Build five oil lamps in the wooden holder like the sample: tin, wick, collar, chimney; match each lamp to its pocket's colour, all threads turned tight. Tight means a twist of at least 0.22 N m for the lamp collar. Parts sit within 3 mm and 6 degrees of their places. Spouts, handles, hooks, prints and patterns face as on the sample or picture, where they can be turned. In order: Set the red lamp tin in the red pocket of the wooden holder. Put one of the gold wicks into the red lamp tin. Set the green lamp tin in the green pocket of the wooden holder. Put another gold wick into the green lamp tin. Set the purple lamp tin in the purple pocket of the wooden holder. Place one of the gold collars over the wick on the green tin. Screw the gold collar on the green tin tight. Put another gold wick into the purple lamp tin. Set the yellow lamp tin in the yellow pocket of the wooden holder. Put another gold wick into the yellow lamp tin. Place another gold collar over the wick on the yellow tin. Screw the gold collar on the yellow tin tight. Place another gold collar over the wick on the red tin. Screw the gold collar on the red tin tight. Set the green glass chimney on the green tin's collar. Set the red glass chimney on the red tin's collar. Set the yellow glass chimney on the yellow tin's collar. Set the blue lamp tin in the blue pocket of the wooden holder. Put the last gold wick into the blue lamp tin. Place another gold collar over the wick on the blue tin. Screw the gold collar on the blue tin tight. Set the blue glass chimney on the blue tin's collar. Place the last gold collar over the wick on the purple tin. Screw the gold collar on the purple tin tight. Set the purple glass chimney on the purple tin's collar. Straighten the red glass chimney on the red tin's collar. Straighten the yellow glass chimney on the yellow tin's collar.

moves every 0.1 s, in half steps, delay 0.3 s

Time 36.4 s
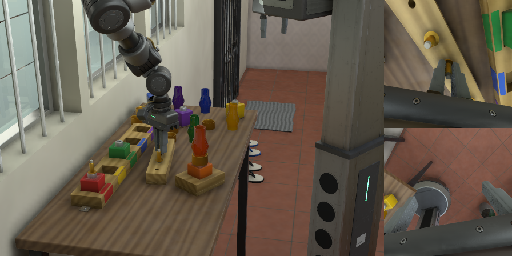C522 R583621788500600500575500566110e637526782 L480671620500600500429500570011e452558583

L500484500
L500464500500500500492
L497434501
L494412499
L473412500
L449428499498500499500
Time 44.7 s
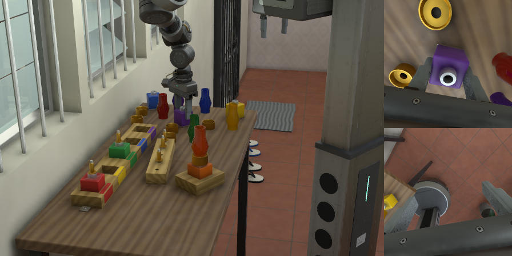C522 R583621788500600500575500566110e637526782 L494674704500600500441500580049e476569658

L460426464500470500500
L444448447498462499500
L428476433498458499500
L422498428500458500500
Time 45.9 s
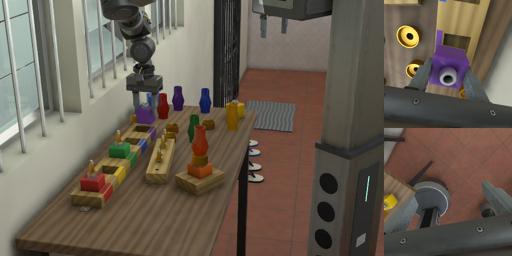C522 R583621788500600500575500566110e637526782 L463662675500600500404500527049e454559626

hold
hold
L500500500
L500504500501498498500
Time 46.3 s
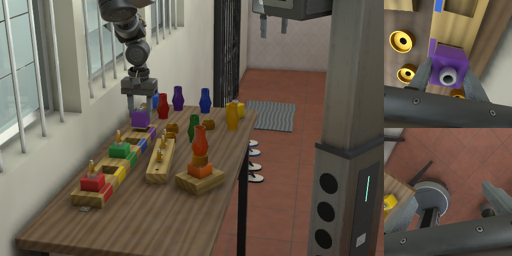C522 R583621788500600500575500566110e637526782 L460663672500600500402500521049e453560622

L501512503
L501524503
L501538503
L500540500
L501530498
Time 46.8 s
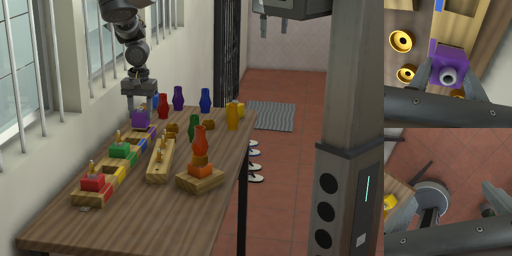C522 R583621788500600500575500566110e637526782 L460664672500600500402500520049e453561622

L500514500
hold
L500502500
hold
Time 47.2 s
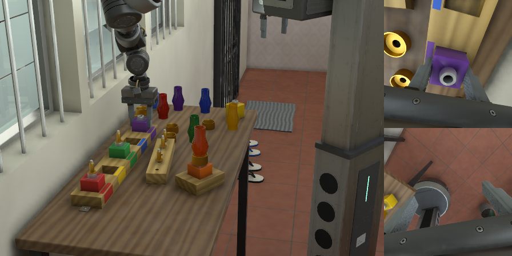C522 R583621788500600500575500566110e637526782 L460671672501600500402500520049e456565624

hold
L500502500500500500513
hold
hold
hold
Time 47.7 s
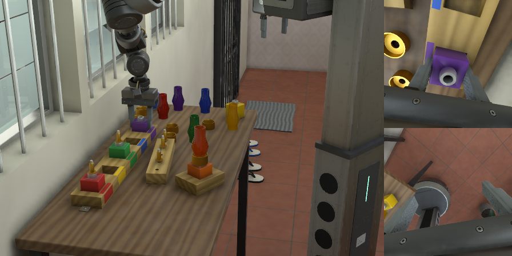C522 R583621788500600500575500566110e637526782 L460672673500600500402500521049e456565624

hold
hold
L500490500
L500474500
L502452501501504498500
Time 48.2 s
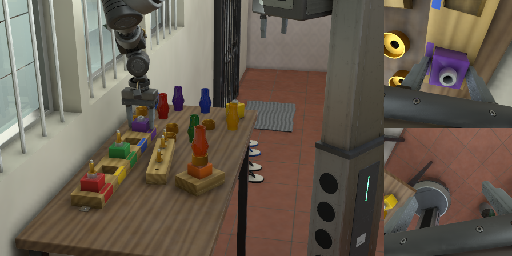C522 R583621788500600500575500566110e637526782 L460672673500600500402500521062e456565624

L505432503501512498500
L517436511500520500500e484458505
L540462522499528502500
L564500534498532499497
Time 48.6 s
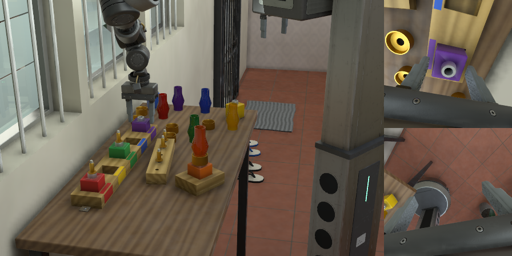C522 R583621788500600500575500566110e637526782 L460666673501600501403501522062e454563623

L578532541498534499500
L581552545500534500500
L577558543500534500500
L562550533500528500500
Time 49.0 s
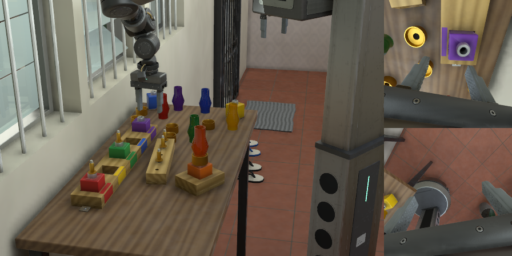C522 R583621788500600500575500566110e637526782 L469660678501600500409501541062e453558626

L541538521502520501500
L520522510502510501500
L505510503500504500500
hold
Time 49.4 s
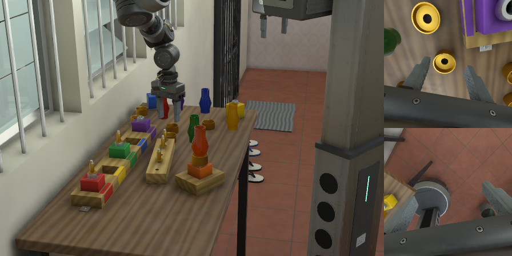C522 R583621788500600500575500566110e637526782 L484671686501600500420501560059e462566639

hold
hold
L500508500
L500518500502500501500
L501528498
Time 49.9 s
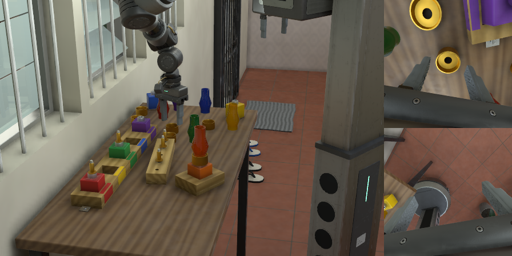C522 R583621788500600500575500566110e637526782 L485673686500600500422501562059e464569641

L501532498
L500526500
L499514502500500500478e507504508
L500508500e503500508
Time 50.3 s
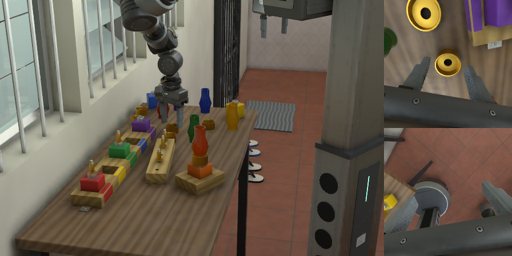C522 R583621788500600500575500566110e637526782 L485676686500600500422500562059e465570640

L500506500
hold
hold
hold
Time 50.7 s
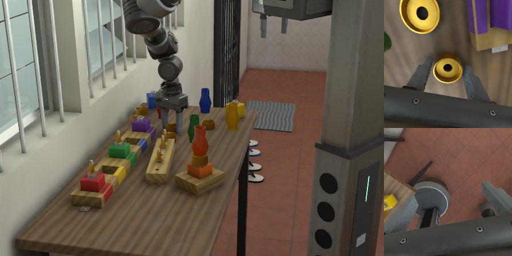C522 R583621788500600500575500566110e637526782 L485680686500600500422500562045e467572642

L500502500500500500492
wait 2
L501484498
L499464497500498500500
L493434492500492500500
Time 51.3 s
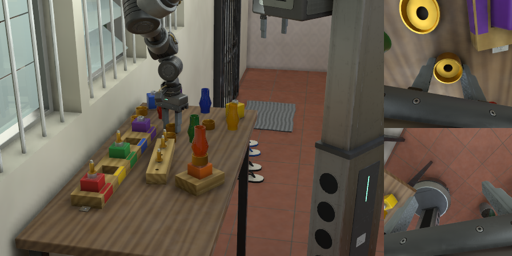C522 R583621788500600500575500566110e637526782 L485680686500600500422500562043e467572642

L488416479500482500500
L478410460500472500500
L470422443500466500500e453452438
L461436427498464499500
